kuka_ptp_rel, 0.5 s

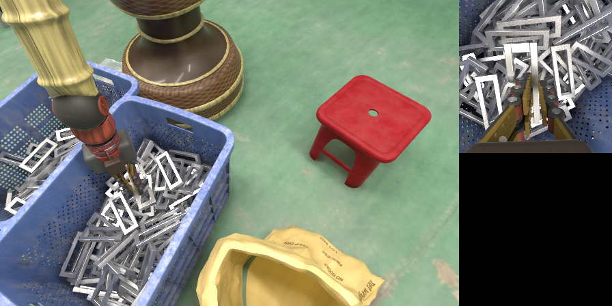R joints 49 83 9 71 -7 12 -25, 440 -490 281, 4 -9 -99, -31 -95 7, 9. Torso joints 31. Camera 835 -486 880, -40 34 -85, 71 70 -6

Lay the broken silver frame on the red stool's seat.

PTP_REL {A1 -0.03, A2 -0.13, A3 -0.03, A4 0.04, A5 0.04, A6 0.10, A7 -0.01}
GRIP(0.0)
